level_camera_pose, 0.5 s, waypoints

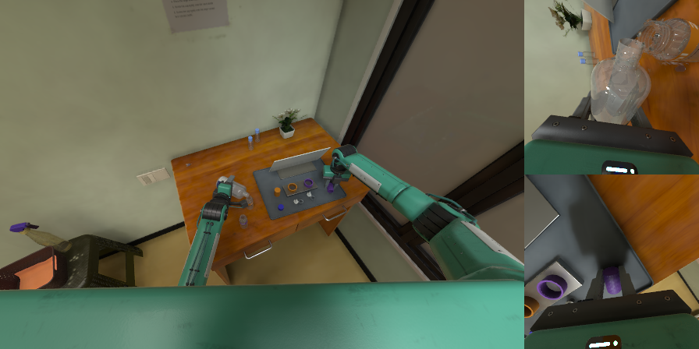R 323 760 522, -1 100 -4, 99 0 -12, 27. L -138 703 495, 14 43 89, -16 90 -41, 60. Base. Head -1 52. Camera 776, 0 79 62, 100 0 0
R581690381499600496599500488027 L466676374514543589484590459060 B500500500 E500500

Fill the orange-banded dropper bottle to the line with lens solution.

R581690381499600496599500488022 L465676374513543590482590460055
